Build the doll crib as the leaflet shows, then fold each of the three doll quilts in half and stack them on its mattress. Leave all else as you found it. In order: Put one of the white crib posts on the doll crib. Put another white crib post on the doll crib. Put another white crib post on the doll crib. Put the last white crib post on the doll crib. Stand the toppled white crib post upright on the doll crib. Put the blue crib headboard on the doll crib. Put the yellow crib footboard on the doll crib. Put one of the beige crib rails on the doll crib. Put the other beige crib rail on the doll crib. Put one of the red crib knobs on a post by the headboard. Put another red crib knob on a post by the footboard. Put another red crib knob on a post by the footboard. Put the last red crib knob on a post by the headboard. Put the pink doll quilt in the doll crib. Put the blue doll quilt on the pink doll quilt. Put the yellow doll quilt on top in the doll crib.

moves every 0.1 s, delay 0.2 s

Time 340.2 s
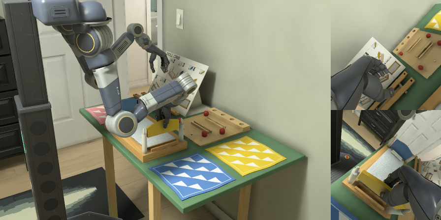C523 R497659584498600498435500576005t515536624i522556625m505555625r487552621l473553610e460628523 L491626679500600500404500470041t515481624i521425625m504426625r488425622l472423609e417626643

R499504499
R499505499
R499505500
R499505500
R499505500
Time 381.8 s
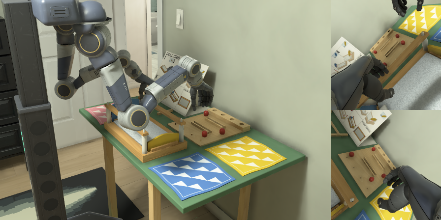C523 R535643599500600500557500582042t515519624i521575626m504576625r487576621l472578609e470625530 L482649631500600500405500469042t515482624i521425626m504425625r487424622l473422610e385632627

R508508516500516499500 L523500519500503500500
R508510517500516499500 L526500521501503499500
R508513517500516500500 L529500522501504499500
R507517516500517500500 L530500523500504500500
R507519515500517499500 L529500523500504500500
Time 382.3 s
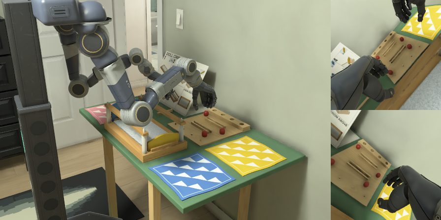C523 R540648608500600500580500560042t515519624i521575626m504576625r487576621l472578609e472624535 L496650642500600500403500475042t515482624i521425626m504425625r487424622l473422610e399631632

R507520515500516499500 L526503521500504499500
R506521514500516500500 L524508519500504499500
R505522512500517500500 L519514515500503499500
R505522511500516499500 L515521512500502499500
R504524509500513499500e507493513 L511530508500502500500
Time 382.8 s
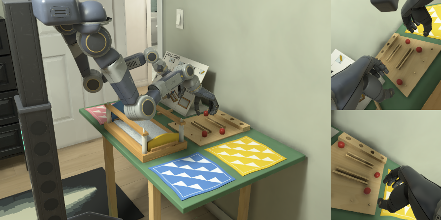C523 R544659617500600500595500532042t515519624i521575626m504576625r487576621l472578609e475622543 L512653654500600500401500483042t515482624i521425626m504425625r487424622l473422610e413628639

R503526507501509500500 L507535505500502500500
R501527504501506500500 L504538503
R500526502 L503537502501501499500
R500521500 L501531501
R499516500 L500524500
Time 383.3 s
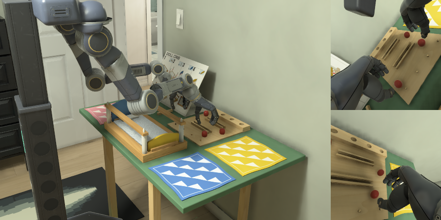C523 R547674621500600500599500513042t515519624i521575626m504576625r487576621l472578609e477620550 L517671658499600500401499486042t515482624i521425626m504425625r487424622l473422610e415627641

R499511500 L499515499
R499506499500501500500 L499508499
hold
hold
hold
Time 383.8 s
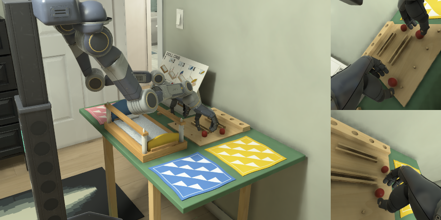C523 R547681621500600500599500513042t515519624i521575626m504576625r487576621l472578609e477619551 L518681658500600500401500487042t515482624i521425626m504425625r487424622l473422610e415627640

hold
hold
L500499499
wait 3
R499501500 L499500500
R499503500 L499502500
R499504499 L499504499
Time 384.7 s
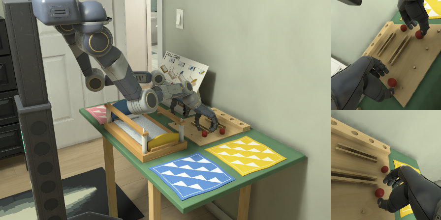C523 R547681621500600500599500513042t515519624i521575626m504576625r487576621l472578609e477620551 L518681658500600500401500487042t515482624i521425626m504425625r487424622l473422610e415627640

R499504499 L499505499
R499505499 L499505499
R500505499 L499505499
R500505499 L500505499
R499505500 L500505500
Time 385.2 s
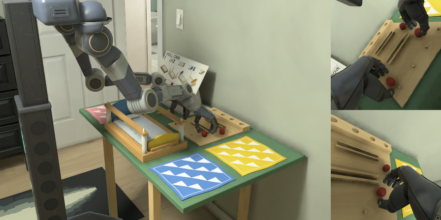C523 R547684621500600500599500513042t515519624i521575626m504576625r487576621l472578609e477619552 L518684658500600500401500487042t515482624i521425626m504425625r487424622l473422610e415627640

R499504500 L499504500
R499504499 L499504499
R499504499 L499505499
R499503500 L499503499
hold
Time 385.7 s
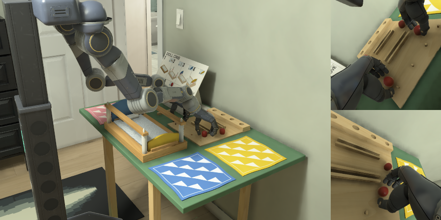C523 R547687621500600500599500512042t515519624i521575626m504576625r487576621l472578609e477619553 L518687658500600500401500487042t515482624i521425626m504425625r487424622l473422610e416627640

L499500500
hold
Rt500500501i500498500m500498500r500499500l500499500 Lt500497500i500503500m500502500r500502500
Rt500504501i500494500m500495500r500495500l500496500 Lt500494500i500506500m500505500r500506500l500503500
Rm500495500 Li500506500m500505500
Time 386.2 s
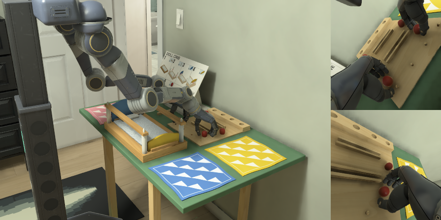C523 R547688621500600500599500513042t515518624i521575626m504576625r487576621l472578609e477619553 L518688658500600500401500487042t515481624i521425626m504425625r487424622l473422610e416627640

Rt500505500i500494500m500495500r500495500l500496500 Lt500495500i500506500m500505500r500506500
Rt500506500i500494500m500495500r500495500l500496500 Lt500496500i500506500m500505500r500506500l500503500
Ri500494500m500495500r500495500l500495500 Lt500496500i500506500m500505500r500506500
Rt500505500i500494500m500495500r500495500l500495500 Lt500496500i500506500m500505500r500506500l500503500
Rt500501500i500499500m500495500r500495500l500495500 Lt500501500i500501500m500505500r500506500l500503500
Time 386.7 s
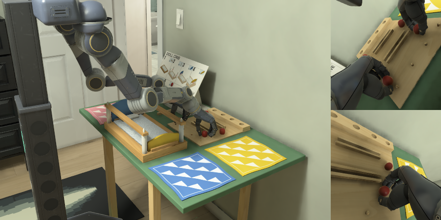C523 R547688621500600500599500513027t515525625i521566626m504568625r487569621l472572609e477619553 L518688658500600500401500487026t515474625i521434626m504433625r487433622l473426610e416627640

Rm500495500r500495500l500494500 Lm500505500r500506500l500504500
Rm500495499r500495500l500494500 Lt501500500m500505500r500506500l500505500
Rt500507498i500495499m500499499r500494500l500493500 Lm500506500r500506500l500505500
Rt501512497i500493498m500499499 Lt500494499i500504499m500501499r500502500l500511500
Lt500490498i500506499
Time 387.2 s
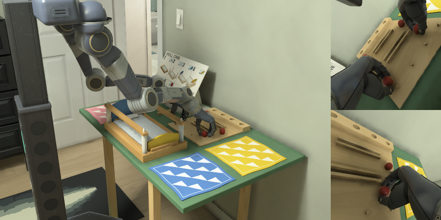C523 R547688621500600500599500513023t515525625i521564626m504562626r487561621l472562610e477619553 L518688658500600500401500487023t515475625i521436626m504440626r487443622l472432610e416627640

Rt501511497i499493498m500497499
Lt501491498i500506498m500502499
Lt501490498i500507498
hold
hold
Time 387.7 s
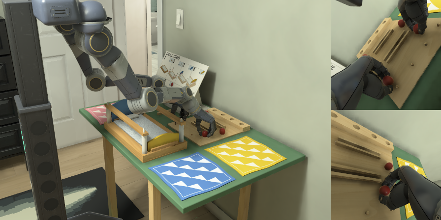C523 R547688621500600500599500513021t515528624i521563626m504563625r487557621l472559610e477619553 L518688658500600500401500487020t515473624i521437626m504439625r487444622l472442610e416627640

hold
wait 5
R499498499 L499498499
R499497499 L499497499
R499496499 L499495500
R499494500 L499494500
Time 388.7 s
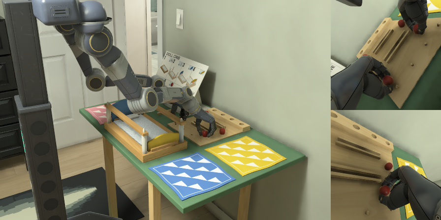C523 R547688621500600500599500513021t515528624i521563626m504563625r487557621l472559610e477619553 L518688658500600500401500487020t514472625i521437626m504439625r487444622l472442610e416627640

R499491500 L499492499
R499489499 L499489499
R499487499 L499486500
R499484499 L499484500
R498478499 L498477499
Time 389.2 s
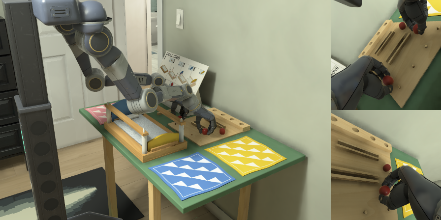C523 R547684621500600500599500513021t515528624i521563626m504563625r487557621l472559610e477619552 L518684658500600500401500487020t514472625i521437626m504439625r487444622l472442610e415627640

R498471498 L498470499
R498466498t500510498m500496498 L497465500
R498463498 L496461500
R497461498e507497498 L495461499
R494461497e507497497 L492462499t502489497i499509497m501503499
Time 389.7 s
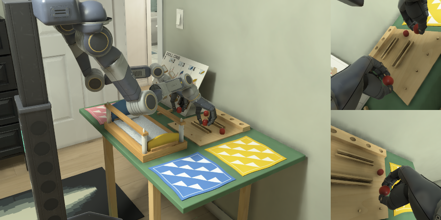C523 R546671620500600500599500512021t515528624i521563626m504563625r487557621l472559610e477620550 L517670658500600500401500487020t514472625i521437626m504439625r487444622l472442610e415627640

R489464493t501512497i500492498 L484465498t502487497
R484468489t501514497 L476470496t502489497
R478475484t501515496i500491497m500496498 L469479495t502488497
R474483481 L464486495t502486496i499510497
R471491479m500495498 L462493494
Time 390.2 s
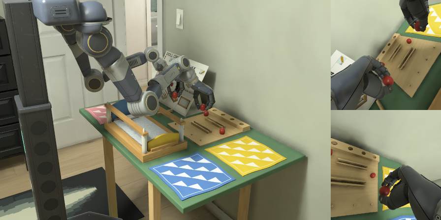C523 R542651618500600500599500513020t514528624i521563626m504563625r487557621l472559610e477621547 L510650657500600501401501486020t515472624i521437626m504440625r487444622l472442610e413628640

R470497478 L461497494
R469499478 L461499495
R469499478 L461499494
R469499478 L460499494
R469499477 L460498494
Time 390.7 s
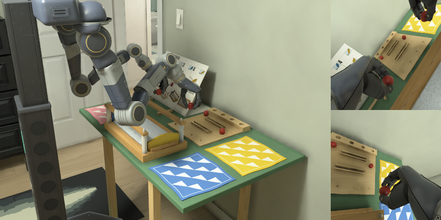C523 R526646606500600501599500512020t514528624i522562625m504563625r487557621l472559610e465627540 L489646654501600501401501486019t515472624i521437626m504440625r487444622l472442610e398632632

R468500477 L461498494
R468500477 L461499494t501489497i500509497
R469499477t503514496 L461499495t501491498
R469499478 L461499494i500508498m500502499
R468499478t503512497i499492498 L461499494
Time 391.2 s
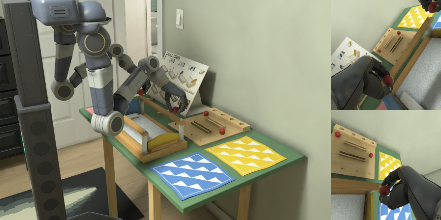C523 R508645594500600500599500512020t514528624i522562625m504563625r487557621l472559610e444632532 L467646651500600501401501487020t515472624i521437626m504440625r487444622l472442610e380631620

R468499477t502510498i499493498m500496499 L461498494
R469500477e450487487 L461499494
R469500478e449482485 L461499495e476476465
R469501478 L461500495
R472503479 L464502495
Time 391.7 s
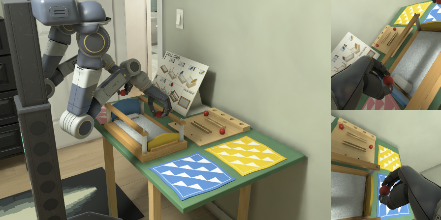C523 R491645581500600500599500512020t515528624i521563626m504563625r487557621l472559610e418628525 L446645648500600500401500487020t515473624i521437626m504440625r487444622l472442610e363622603

R478508484 L472507496
R485511490 L481512497
R492510495 L490511499
R497507498 L496507500
L499503500
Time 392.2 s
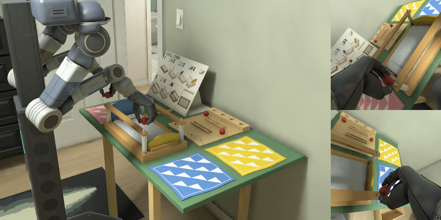C523 R477648572500600500599500512020t515528625i521563625m504563625r487557621l472559610e397615515 L428648646501600500401501487020t515473624i521437626m504440625r487444622l472442610e353608588

R500501500
hold
hold
Rt500510498m501497499
hold
hold
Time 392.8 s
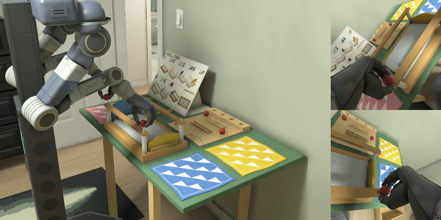C523 R477650571500600500599500512020t515528625i521563625m504563625r487557621l472559610e395614513 L427650646500600500401500487020t515473624i521437626m504440625r487444622l472442610e352607587

R500500501 L501500500
hold
hold
L500500500
hold
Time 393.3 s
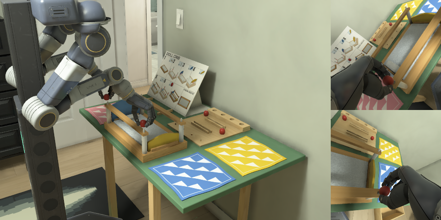C523 R477650571500600500599500512020t514528625i521563625m504563625r487557621l472559610e395614514 L428650646500600500401500487020t515473624i521437626m504440625r487444622l472442610e352607587

R500501499 L500501500
R501503499 L501503500
R501504500 L502504500
R501504499 L502504501
R500504499 L502504501
R500504500 L501504500
R500503500 L500503500
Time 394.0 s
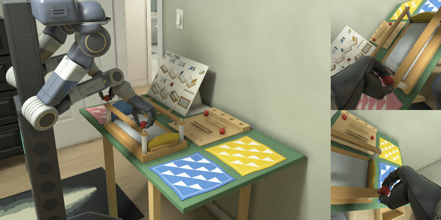C523 R477651571500600500599500512020t514528625i521563625m504563625r487557621l472559610e395614513 L428651646500600500401500487020t515473624i521437626m504440625r487444622l472442610e353608588

R500503500 L499503500
R500503500 L499503500
R500503499 L500503500
R499503499 L500502500
R499503500t502511497 L500502500
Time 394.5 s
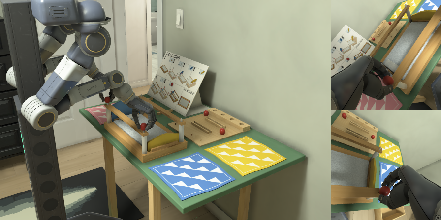C523 R477653571500600500599500512020t514528625i521563625m504563625r487557621l472559610e395613513 L428653646500600500401500487020t515473624i521437626m504440625r487444622l472442610e352607588

R500504500t502512497i499493498m500496499 L500504500
R500505500t502513497i499492498 L500505500t502489497i499509497
R500500500t502514496i500491497 L500500500t502487497i499510497
Rm500495498
hold
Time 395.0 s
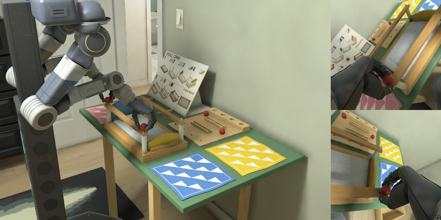C523 R477654571500600500599499512019t515528624i520562625m504563625r487557621l472559610e395613513 L429654647501600501401501487020t515472624i521437626m504440625r487444622l472442610e352607588

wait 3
Rt501510498i499494499m500496499
L500501500t502485496i499511496
Ri499494498 L500502500m500503499
hold
L499503499t503482495i500513496
L499504500t503480494i500514496m500504499
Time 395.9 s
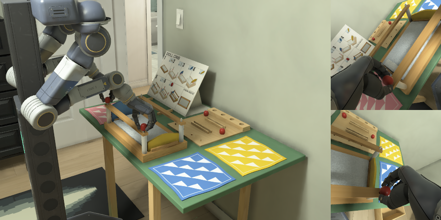C523 R477654571500600500599500512020t515528625i521562626m504563625r487557621l472559610e395613513 L429654647500600500401500487019t515472624i521437625m504440625r487444622l472442610e352608588

L500505500t503478493i499515495
L500505500
L499506500
L499507500
L499507500
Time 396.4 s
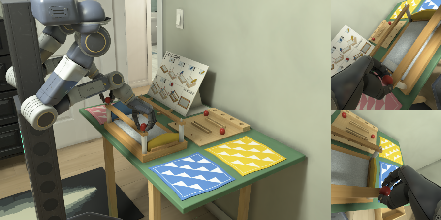C523 R477654571500600500599500512020t515528625i521562625m504563625r487557621l472559610e395613513 L429654646501600501401501487018t515471624i521437626m504440625r487444622l472442610e352607588

Rt500510497 L499508500
L499508500
L499508500
L499509500
L499509500
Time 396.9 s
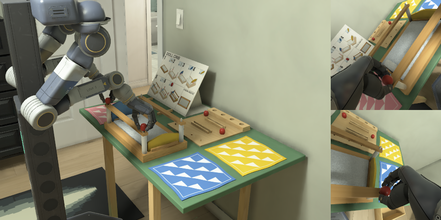C523 R477654571500600500599500512020t515528624i521562625m504563625r487557621l472559610e395613513 L429655646501600501401501487018t515471624i521436626m504440625r487444622l472442610e352607588

L499508500
L499508500
L499509500
hold
hold
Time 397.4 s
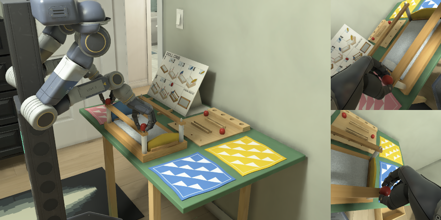C523 R477654571500600500599500512020t515528624i521562625m504563625r487557621l472559610e395613513 L429656646501600501401501487018t515471624i521436626m504440625r487444622l472442610e352607588

hold
Lt503476492i500518494m501506498
L498508500t503475491i499519493
Rt499510498m501496498 Li499519493
L499509500
L499510501
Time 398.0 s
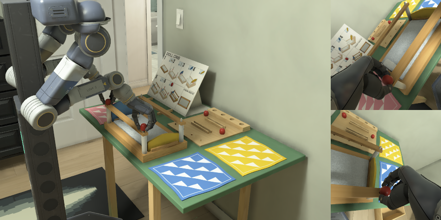C523 R477654571500600500599500512020t515528624i521562625m504563625r487557621l472559610e395613513 L429657646501600501401501487018t515471624i521437626m504440625r487444622l472442610e352607588

L498511500t503473490i499516495m500507497
L498512500
L498513500
hold
hold
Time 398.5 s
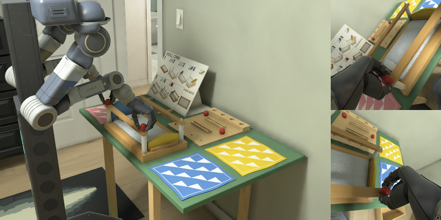C523 R477654571500600500599500512020t514527625i521562625m504563625r487557621l472559610e395613513 L429657646502600501401502486018t514471624i521437625m504441625r487444622l472442610e352607588

L498511500t503477492i500514495m501505497
L498509500t503480493i500513496m501504498
L498506500t503482495i500512497
L498504500t502483495i499511497m500504499
L499502500t502484496i499510497m500503499
Rt501511498i500495499 L499500500t502485496
hold
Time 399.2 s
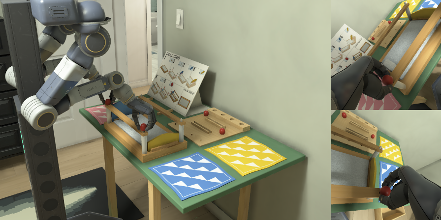C523 R477654571500600500599500512020t514527625i521562625m504563625r487557621l472559610e395613513 L429657646501600500401501486019t515472624i521437625m504440625r487444622l472442610e352607588

hold
Lt501490498i500507498m500502499
Lt501491498
hold
R500501500 Li499507498
R500502500
R499503500
R499503500t502511497i499494498
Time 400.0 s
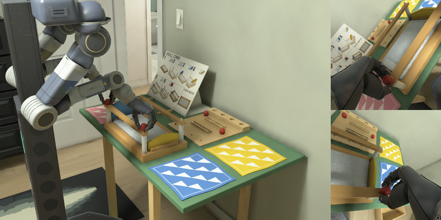C523 R477654571500600500599500512020t514528625i521562625m504563625r487557621l472559610e395613513 L428657646500600500401500487020t515472624i521436626m504440625r487444622l472442610e352607588

R500504500t502512497i499493498m500495498
R500505500t502514496
R500500500i500492498m500495498 L500500500
Lt500489497i499508498
R500500500
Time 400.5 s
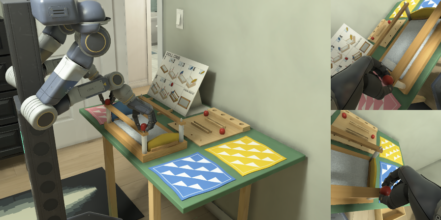C523 R477654571500600500599500512019t515528625i520562625m504563625r487557621l472559610e395613513 L428657646500600500401500487020t515472624i521436626m504440625r487444622l472442610e352607588

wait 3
Rt501513497 Lt500491498
R500501500t501515496
R500502499i499491497m500494498
R499503499
R499504500t501518495i499490497
R500505500t502521493i500489496
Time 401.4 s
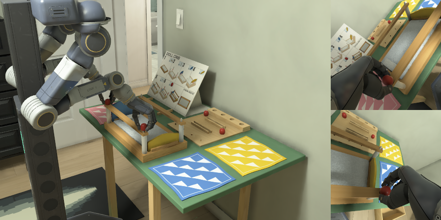C523 R477654571500600500599500512019t515528625i521561625m504563625r487557621l472559610e395613513 L428657646500600500401500487020t514472624i521436626m504440625r487444622l472442610e352607588

R500505499t502523493i500488496m501493498
R499506499t502522493
R499507499
R500508499
R500508499
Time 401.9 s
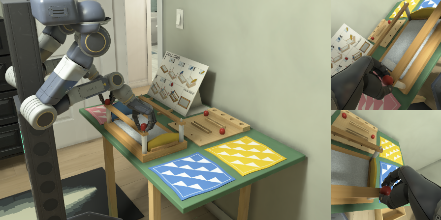C523 R477655571501600501599499512018t515529624i522561625m504563625r487557621l472559610e394613513 L428657646500600500401500487020t514472624i521436626m504440625r487444622l472442610e352607588

R500508499 Lt500489497i500508498
R499509499 Lt500490497i500507498
R499509499
R500508499
R500509498
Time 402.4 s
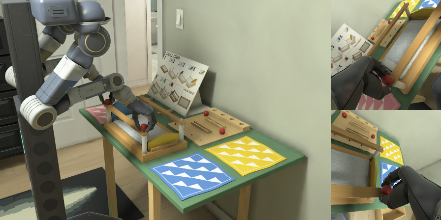C523 R477656571501600501599499512018t515529624i522561625m505563625r487557621l472559610e394613513 L428657646500600500401500487020t514472624i521436626m504440625r487444622l472442610e352607588

R499509498
R499509499
R500509499
R500509498 Lt501491498
R499509498
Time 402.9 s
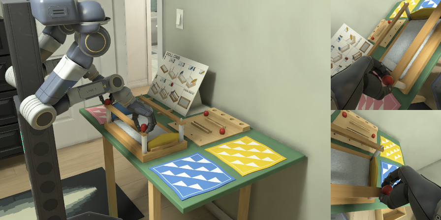C523 R477657571501600501599499512017t515530624i522560625m505563625r487557621l472559610e394613513 L428657646500600500401500487020t514472624i521437626m504440625r487444622l472442610e352607588

R499509498t502522492m500494498 L501500500
hold
hold
R499507498t501511497i499495498m500497499 Lt501495499i500504499m500501499
R499504498t500500501i500499500m500499500 Lt500499500i500501500m500501500
R500502498t500498500i500501500m500501500r500502500l500502500 Lt500501500i500498500m500498500r500498500l500498500
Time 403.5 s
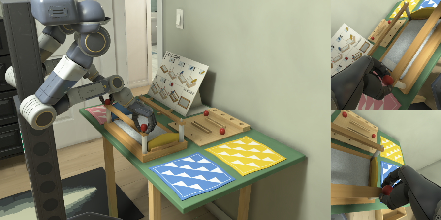C523 R477657571501600501599499513017t516530624i522560625m504563624r487557621l472559610e394613513 L428657646500600500401500487020t514472624i521436626m504440625r487444622l472442610e352607588

R500500499t500498500i500503500m500503501r500503500l500503500 Lt500503500i500497500m500497500r500497500l500497500
Rt500497500i500504500m500504501r500505500l500505500 Lt500504500i500496500m500496500r500495500l500495500
Rt499493500i500510500m500509501r500510500l500508500 Lt500507500i500492500m500490500r500490500l501491500
Rt499494500m500510501r500511500l500510500 Lt501506500i500492500m500489500r500485500l501488500
Rt499497500m500510501r500510500l501510500 Lr500487500l501490500
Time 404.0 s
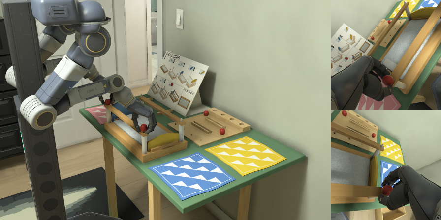C523 R477657571500600500599500512024t516526624i522564625m504566624r487561621l472563610e394613513 L428657646500600500401500487028t514476624i522432626m504436625r487440622l472438610e352607588

Rl500507500 Lt501501500l499491499
Rm500499500
Rm500496500
hold
hold
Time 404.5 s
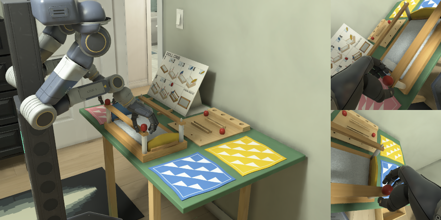C523 R477657571500600500599500512037t515521624i522572625m504575625r487573621l472575610e394613513 L428657646500600500401500487041t515481624i522425626m504426625r487425622l472423609e352607588

R500496500 L500497500
R500490500 L500493499
R501487500 L500490499
R501486499 L500489498
R500486500500499500500 L500490499
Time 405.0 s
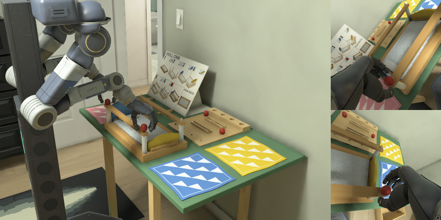C523 R477654571500600500599500512036t515521624i522572625m504573625r487573621l472575610e394613513 L428655646500600500401500487041t515481624i522425626m504426625r487425622l472423609e352607588

R500486500 L500490499
R500491500 L500493499
hold
L500500500
R500500500
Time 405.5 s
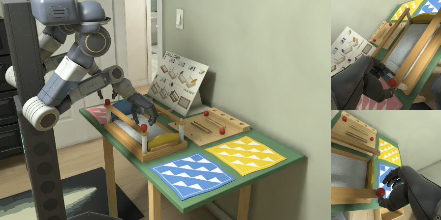C523 R477648571500600500599500513036t515521624i522572625m504573625r487573621l472575610e396614514 L429650646500600500401500487041t515481624i522425626m504426625r487425622l472423609e352607588

Rt500502500i499499500m500498500r500498500l500499500 Lt500498500i499503499m500501500r500503500l500503500
Rt500510500i499491500m500490500r500490500l500491500 Lt500490500i499511499m500509500r500511500l500511500
Rt500512500i500489500m500488500r500488500l500489500 Lt500488500i500512500m500511500r500513500l500513500
Rt501506499i500498500m500499500r500494500l500494500 Lt500489500i500510500m500511500r500506499l501508500
Rt500499500i500499500m500499500l500498499 Lt500495499i500502500m500501500r500504499l501504500
Rt500502499i500498499m500498499r500498500l500498500 Lt500502500i500501500m500501500l500501500
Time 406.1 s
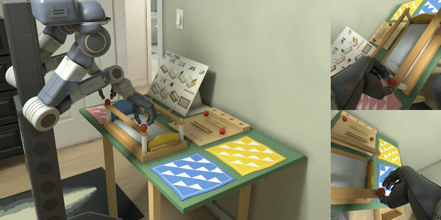C523 R477648571500600500599500513017t515531624i521563625m504563625r487563622l472566610e396614514 L429650646500600500401500487021t515471624i521436625m504435625r487436622l472434609e352607588

Rt501516495i500490497m500493498 Lt500499500i500502500m500501500r500503500l500502500
Rt503528489i499485495m500491497 Lt501486496i500509498m500506499
Rt500498502i500500502m500499501 Lt500497500i500501500m500503500
Rt500495503i500503502m500501501 Lt501493498i500504499m500502499
Rt499488505i501504502m500503502 Lt499507502i500497501m500499501
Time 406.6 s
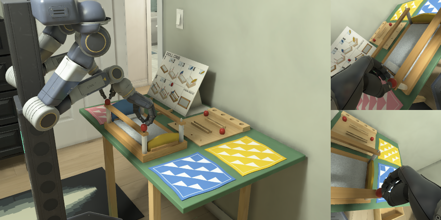C523 R477648571500600500599500513000t516546619i521556623m504557623r487561622l472563610e396614514 L429650646500600500401500487006t515462622i521443624m504440625r487439621l472437609e352607588

Lt500505502
Rt499495501m499503501 Li500497501
hold
hold
Rm500502501
